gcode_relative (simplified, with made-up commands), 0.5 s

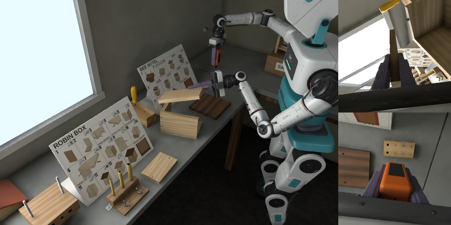R 468 -401 197, -1 0 -100, -47 -88 0, 42. L 582 17 238, 93 34 -14, -24 25 -94, 18. Base. Camera 492 1179 985, 14 -78 -61, -99 -17 -1

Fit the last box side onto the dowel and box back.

T1 G91 G1 X0.0 Y0.0 Z0.0 A0.0 B0.0 C0.0 S32.0
T2 G91 G1 X-5.9 Y-27.6 Z-27.4 A-13.0 B-12.6 C-3.2 S0.0
